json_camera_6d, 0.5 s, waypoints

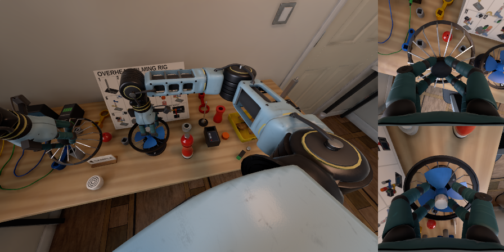R -156 13 533, 0 58 82, 9 81 -58, 39, tips 19 -28 131, 19 28 131, -19 19 131, -19 -18 131. L -399 38 402, -17 27 95, 90 -35 26, 13, tips 20 14 129, 19 -15 130, -19 -16 130, -19 16 130. Base. Head -31 54. Camera 1388, 0 -58 -81
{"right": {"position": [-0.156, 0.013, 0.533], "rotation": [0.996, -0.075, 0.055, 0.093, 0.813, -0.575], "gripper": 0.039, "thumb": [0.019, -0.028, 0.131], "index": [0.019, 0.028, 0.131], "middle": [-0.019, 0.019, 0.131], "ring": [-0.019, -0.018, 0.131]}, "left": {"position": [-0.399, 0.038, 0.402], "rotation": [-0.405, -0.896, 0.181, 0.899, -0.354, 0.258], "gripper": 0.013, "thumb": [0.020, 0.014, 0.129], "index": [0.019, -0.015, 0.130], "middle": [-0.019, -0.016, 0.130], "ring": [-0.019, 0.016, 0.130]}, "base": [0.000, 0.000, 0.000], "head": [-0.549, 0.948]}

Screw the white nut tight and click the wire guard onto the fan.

{"right": {"position": [-0.156, 0.017, 0.530], "rotation": [0.982, 0.156, -0.111, -0.191, 0.801, -0.567], "gripper": 0.039, "thumb": [0.019, -0.028, 0.131], "index": [0.019, 0.028, 0.131], "middle": [-0.019, -0.005, 0.120], "ring": [-0.019, 0.005, 0.120]}, "left": {"position": [-0.399, 0.038, 0.402], "rotation": [-0.405, -0.896, 0.180, 0.899, -0.354, 0.258], "gripper": 0.000, "thumb": [0.018, -0.007, 0.119], "index": [0.019, 0.019, 0.109], "middle": [-0.019, 0.019, 0.108], "ring": [-0.019, -0.018, 0.109]}, "base": [0.000, 0.000, 0.000], "head": [-0.548, 0.949]}
